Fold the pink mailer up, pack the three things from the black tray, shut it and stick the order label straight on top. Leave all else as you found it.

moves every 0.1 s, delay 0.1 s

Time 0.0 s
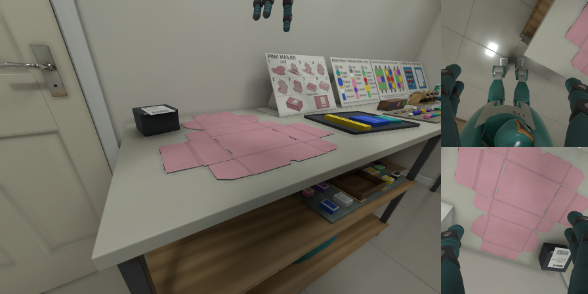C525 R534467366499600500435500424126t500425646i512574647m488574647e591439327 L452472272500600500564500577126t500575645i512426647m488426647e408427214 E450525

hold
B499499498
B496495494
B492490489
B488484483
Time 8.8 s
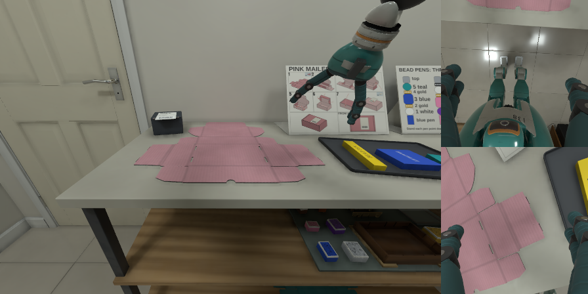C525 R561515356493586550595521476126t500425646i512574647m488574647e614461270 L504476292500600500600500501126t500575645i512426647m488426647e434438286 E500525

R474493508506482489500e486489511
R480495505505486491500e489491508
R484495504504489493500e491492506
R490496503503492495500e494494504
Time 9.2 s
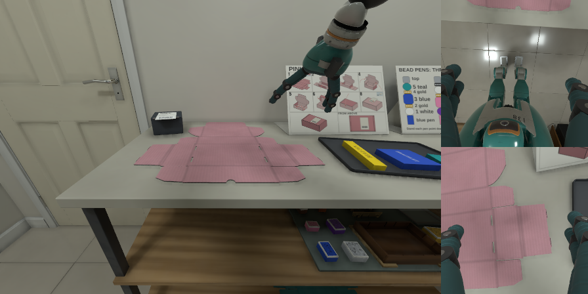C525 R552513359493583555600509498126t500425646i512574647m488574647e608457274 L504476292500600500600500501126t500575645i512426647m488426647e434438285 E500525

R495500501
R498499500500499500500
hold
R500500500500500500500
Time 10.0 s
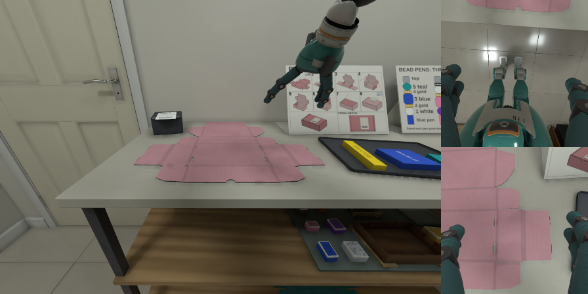C525 R550513360493583556600506504120t500431646i512568647m488568647e607456275 L503478295502600501600498502126t500575645i512426647m488426647e430438285 E500525

R499513510t500510499i500490499m500490499 L476531543506494490500
R498516512t500507500i500489500m500489500 L471537550508494490500
R499517512500500501500t500506500i500489500m500489500 L471539552510495491500e463535496
R500515512500500501500t500506500i500490500m500490500 L471538553512495493500
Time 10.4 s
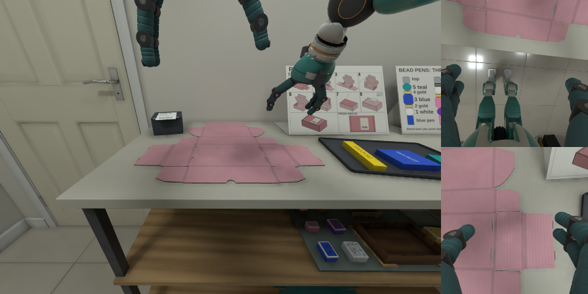C525 R550519365493583556600506504096t500441646i512554647m488554647e604461277 L492493315516598512598483509126t500575645i512426647m488426647e414450284 E500525

R500516512t500506500i500496500m500496500 L471539552513496496500
R499516512t500507500i500497500m500497500 L472539552515498498500
R499516512t500499500i500497500m500497500 L472539552516499501500
R499516512t500497500i500499500m500499500 L473539552516500503500
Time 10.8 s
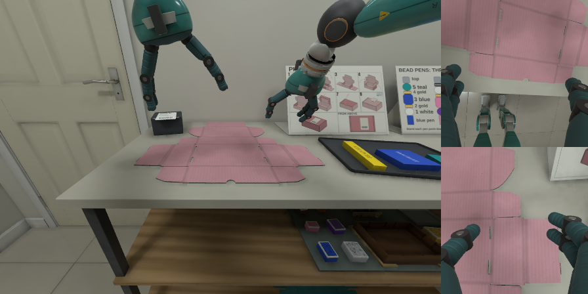C525 R549527370492583555600507504084t500448646i512549647m488549647e600465280 L480510338518593532597478509126t500575645i512426647m488426647e405461281 E500525

R500516512t500503500i500499500m500499500 L474539553517501505500
R500517512501500499500t500508500i500495500m500495500 L478540555517503508500
R499516512t500503500i500499500m500499500 L486539556516505510500
R499515512t500503500i500497500m500498500 L493537555514505510500
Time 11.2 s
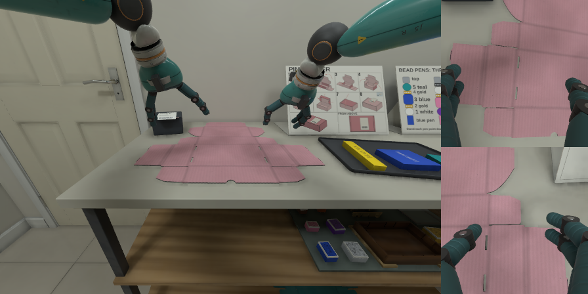C525 R549534375493583556600506504078t500451646i512546647m488546647e595470282 L470527362510585552599488500126t500575645i512426647m488426647e408471283 E500525

R500512510t500500499i500502500m500502500 L498531548509503507500
R500509507 L501522536
R500504503 L501511519
L501502505501500500500
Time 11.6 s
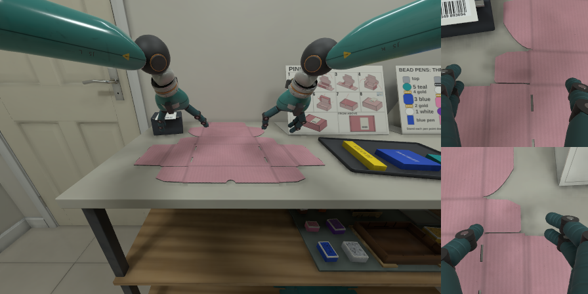C525 R549538378493583556600506504079t500451645i512547647m488547647e591473283 L468537378507581558600494496126t500575645i512426647m488426647e419477286 E500525

L501499500
R500501500500500499500t500500501
hold
L501500500
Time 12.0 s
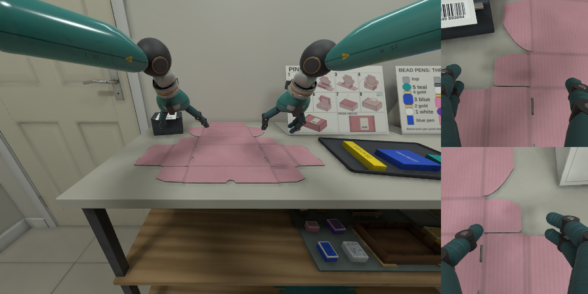C525 R549538378493583556600505504079t500451646i512547647m488547647e591473284 L469537378507581559600494496126t500575645i512426647m488426647e419478286 E500525

R500499500
hold
R500499500
L501499500
hold
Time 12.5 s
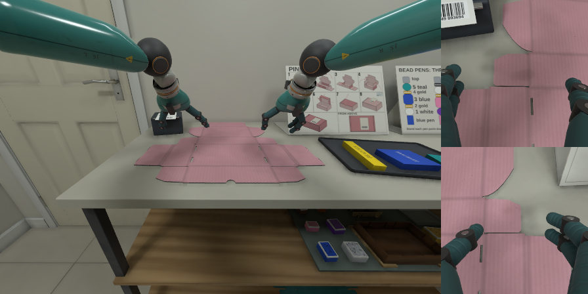C525 R549538378494583556600505504079t500451646i512547647m488547647e591473284 L469537378507581559600494496126t500575645i512426647m488426647e419477286 E500525

hold
hold
R500507506 L500509507
R500515513 L500518513
R500521514 L500523513
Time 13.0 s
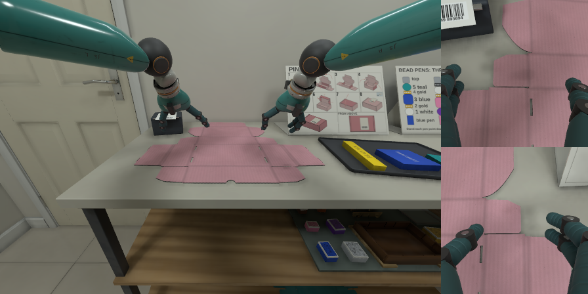C525 R549541381494583555600505504079t500451646i512547647m488547647e588475285 L469541381507581558600494496126t500575645i512426647m488426647e423480287 E500525

R500520512 L499520512
R500517506 L499518507
R500514502 L500515502
R500508501 L500509500
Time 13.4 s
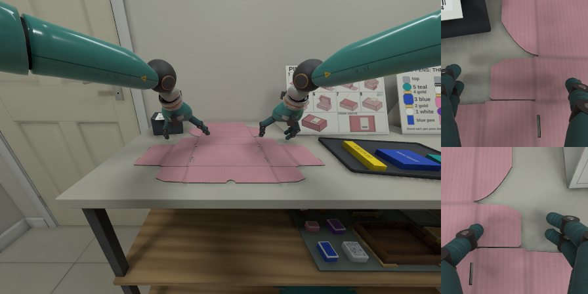C525 R549548384493583555600506504079t500451646i512547647m488547647e582480286 L469548384507581558600494496126t500575645i512426647m488426647e429484287 E500525

hold
hold
hold
hold
hold
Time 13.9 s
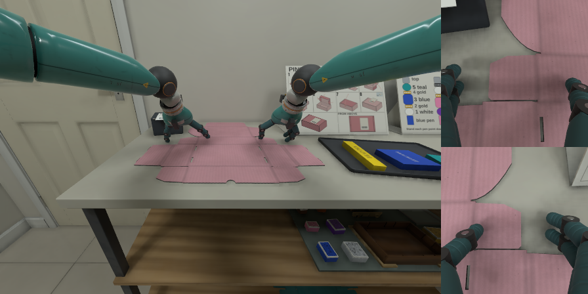C525 R549549384494583556600505503079t500451646i512547647m488548646e582481286 L469550384507581559600495496126t500575645i512426647m488426647e429485287 E500525

L500501501
Rm500501500
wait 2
R500502499 L499501501
R500503499 L499502500
R500503498 L499502498
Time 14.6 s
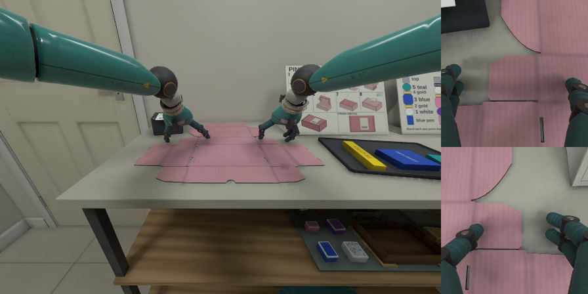C525 R549549384494583556600505504080t500451646i512547647m488548646e582481286 L469550384506581559600495496126t500575645i512426647m488426646e429485287 E500525

R500503495m500500501 L499502496
R501503492 L500502494m500501501
R501502490 L500502491
R500502487499500501500 L500501488m500502501
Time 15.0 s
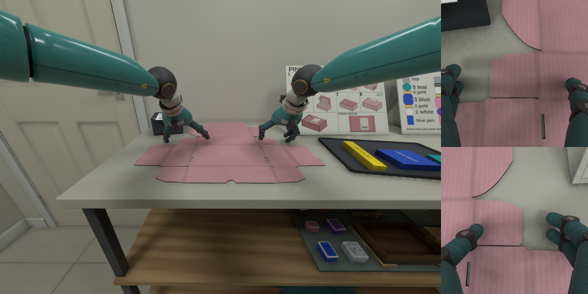C525 R549549382494583556600505504080t500451646i512547647m488548647e585480285 L469550381506581559600495496126t500575645i512426647m488424646e426484286 E500525

R500502483498500501500 L499501486498500499500m500503501
R500502478497501501500 L499501482496500499500m500503501
R500503473495501501500m500499500 L499501477495500499500
R499503469494501501500 L499501473495500499500
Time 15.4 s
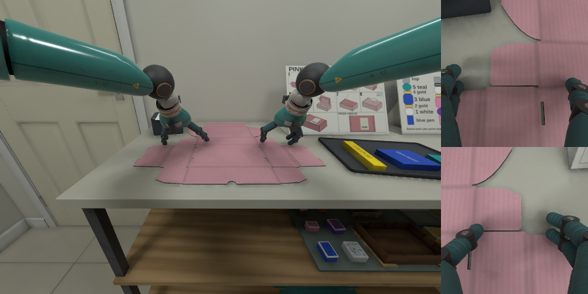C525 R548549375494584554600505504080t500451646i512547647m488549647e592477283 L469550375506582556600495496126t500575645i512426647m488426647e419483285 E500525

R499502467494501501500 L500501472494501499500m500502500
R500502467495501501500 L500501473494501499500
R500503467495501501500m500499500 L499501473494500499500
R499503468494501501500 L499501473494500499500
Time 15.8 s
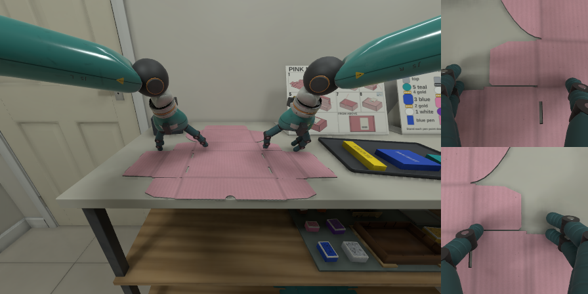C525 R548549360494588548600506502079t500451646i512547647m488548647e600475279 L468550362507587549600495495126t500575645i512426647m488427646e412482283 E500525

R499502467494501501500 L500501473494500499500
R499502467494501501500 L500502473494500499500
R499502468494501501500 L499502473494500500500
R499502468494501500500 L499501473494501500500m500502501
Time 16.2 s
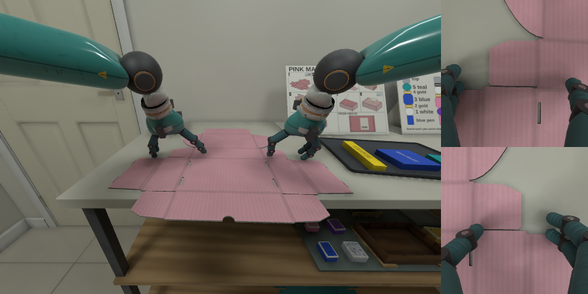C525 R548548348494591542600506501079t500451646i512547647m488548647e606473276 L468550351507590543600494495126t500575645i512426647m488426646e407480281 E500525

R500502467494501500500 L499501473494501499500
R500502471495501501500 L499501476494500499500
R500502477496501501500 L500501481495500500500m500501501
R500502485 L500502488
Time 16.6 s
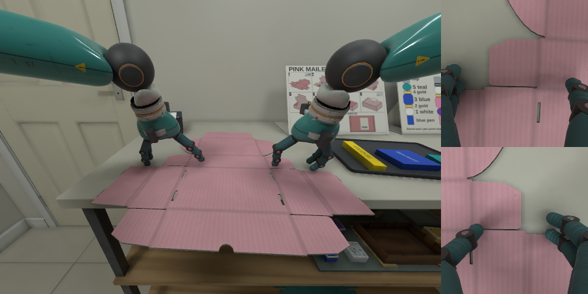C525 R548549336494593536600506500079t500451646i512547647m488547647e610472273 L468550341507593536600494495126t500575645i512426647m488427647e403479279 E500525

L500501496499500499500
hold
Rm500501501
hold
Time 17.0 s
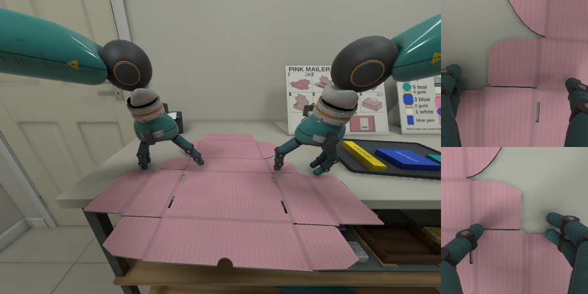C525 R548549333495594535600506500079t500451646i512547647m488547647e610471273 L468550338508594534600494495126t500575645i512426647m488426647e402479279 E500525

R498497497499503502500t500508500i500495500m500495500 L501499500499500500500t500492500i500509500m500509500
R496489494498509505500t500510500 L503494500496500500500t500488500i500512500m500512500
R493482490498516507500m500491500 L506489500494500501500t500489500i500511500m500512500
R490479485498521509500t500502500i500495500m500495500 L510486499493500501500t500491499i500511499m500510499
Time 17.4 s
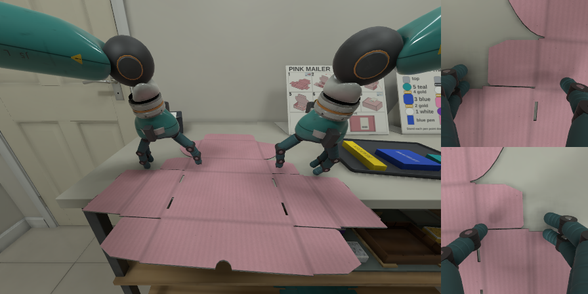C525 R545543329493594534598513483065t500460646i512543647m488541647e611470272 L469547338506596528600495495108t500564646i512438647m488438647e404478280 E500525

R487484478498523511500t500501500i500495500m500495500 L514489495492500502500t500493500i500511500m500511500
R484492473498524511500t500502500i500499500m500499500 L516494492493500502500t500494500i500511500m500511500
R482498469497524510500t500508499i500496500m500495500 L517499491494500502500t500494500i500512500m500512500
R482500469497524511500t500502500i500498500m500498500 L516501490494500501500t500493500i500511500m500511500
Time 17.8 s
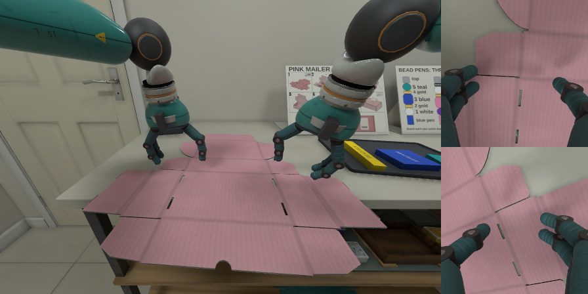C525 R539539319490594533585525453060t500462646i512540647m488539647e613471271 L475544335504598519600497495090t500557646i512450647m488449647e411476283 E500525

R482500468497524511500t500499500m500499500e500507500 L517502490495501501500t500493500i500505500m500505500
R482500468497524511500e498508501 L518502490495501501500t500492500i500504500m500504500
R482500468497524510500 L517503489495500501500t500492500
R483500469497524510500 L516502489495500501500t500498500i500506500m500506500
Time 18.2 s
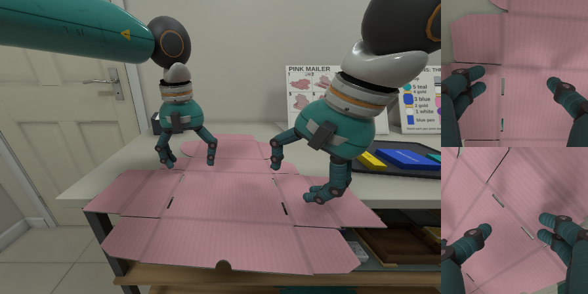C525 R532539305487593534557535426059t500461646i512538647m488537647e612475271 L483545330503599512600498495075t500548646i512456647m488456647e418477286 E500525

R482500468497525511500 L517503489495500501500i500501500m500501500
R481500468498525511500 L517502490495500502500t500498500
R478502468498524511500 L517503489495500502500t500492500i500504500m500505500
R475505468497524511500e477526509 L516505490495500501500t500497500i500499500m500499500
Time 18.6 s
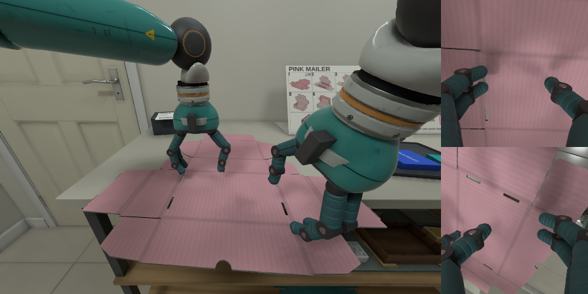C525 R523539291484592536521538410059t500461646i512538647m488537647e607484272 L490546325500600504600500495070t500545646i512458647m488458647e425478287 E500525

R473510471497522510500 L513508492496500500500
R475517475498520508500 L506510496i500497500
R481523483498515506500 L502512498
R492525494 L500510500
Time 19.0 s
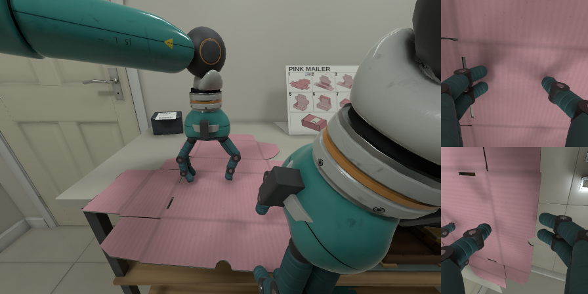C525 R513546281483591537489535407059t500461646i512538647m488537647e596498274 L494550323500600500600500495069t500544646i512458647m488458647e429480288 E500525

R499520505500501501500 L500508500
R501511514 L500509501
R501500519 L500509501499501500500
R501492518
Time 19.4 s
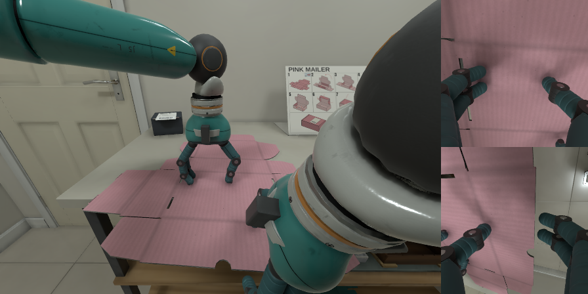C525 R513551286483591537488535407060t500461646i512538647m488538647e597500273 L494551324499600500600501495070t500544646i512457646m488457646e430481288 E500525

R501486515e502486506 L499509500
R501482512e501485507
R500480511m500494500e500485506
R500479511m500492500 Li500501501
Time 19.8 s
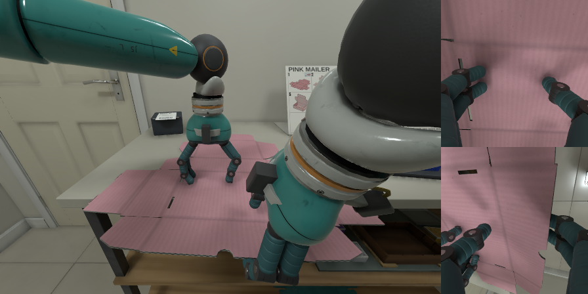C525 R513545289482592536488534407064t500461646i512540647m488544647e598495275 L494551324499600500600501495071t500544646i512456646m488457646e430481288 E500525

R500478514i500497500m500491499
R500480516i500496500m500489499 Lm500501501
R500482519m500489499
R500484522i500496500m500489499 Lt500499500
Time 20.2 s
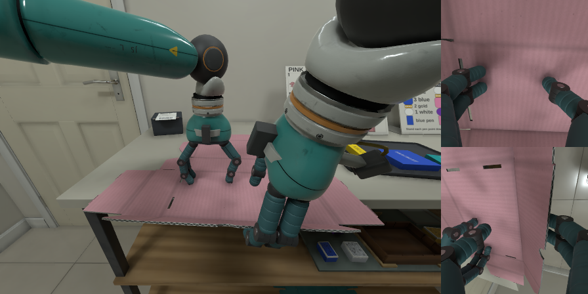C525 R514536296482592536488535407062t500461646i512539647m488541647e598489277 L494551324499600500600501495071t500544646i512457646m488457646e430481288 E500525

R501488524m500489499 Li500501501
R501492525i500496499
R501496525500501500500i500496499m500491499
R501499525i500496499 Lm500501502
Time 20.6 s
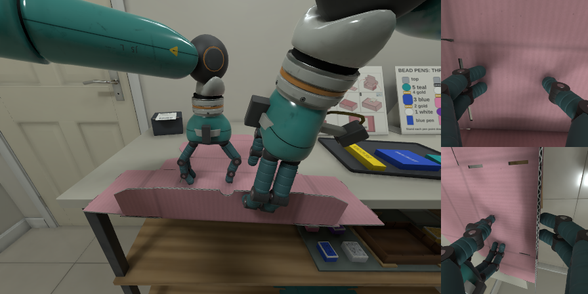C525 R514534305483592536488534407059t500461646i512538646m488537646e598486278 L494551324499600500600501495071t500544646i512457646m488457646e430481288 E500525

R501502523
R501504521
R501506518m500495500 Li500501501
R501507516
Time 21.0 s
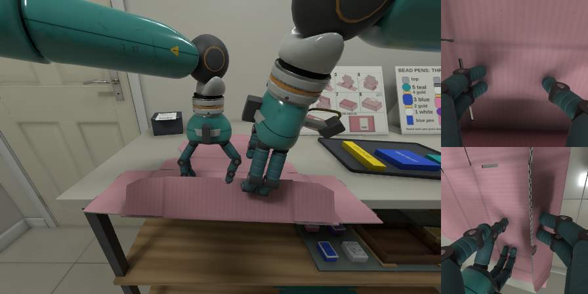C525 R514536312483592536488534407058t500461646i512539646m488535646e598486278 L494551324498600500600502494070t500544646i512457647m488457647e430481288 E500525

R501506511m500497500 Lm500500501
R501503506i500495500m500499500
R500498498 L497505500
R499492489i500494500m500501500e502494501 L495496500499499498500
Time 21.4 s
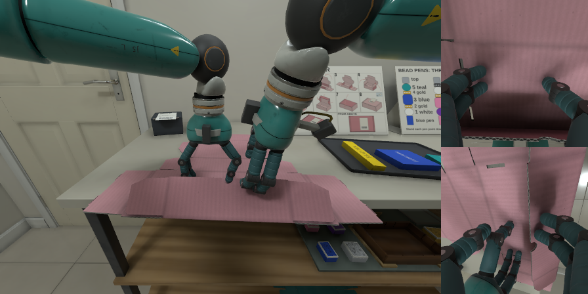C525 R514536313483592536487534407057t500461646i512538646m488533646e598487278 L493551324498600500600502494068t500544646i512458647m488458647e430480288 E500525

R499490479m500502500e503494501 L491484502495491494500i500501500
R498492472501500500500m500503500e502498499 L487472505488479487500i500500499m500499500
R498499469m500503501e500503498 L481470507482470484500i500499499m500500499
R498506470i500502501m500503501 L475473509480467484500
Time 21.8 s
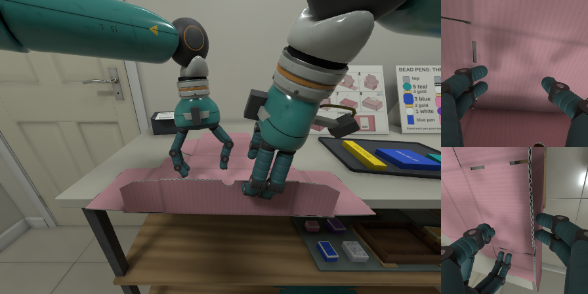C525 R514534301482591537487535407057t500461646i512534646m488536647e599486278 L487539325519597484595486529069t500544646i512458647m488457647e422479287 E500525

R497513475491499499500i500503500 L470481510479466485500
R494516482476496498500i500504500m500501500 L467487511479466485500
R492519489464494498500 L465490512479465485500
R490521493458493498500 L464492512478465486500
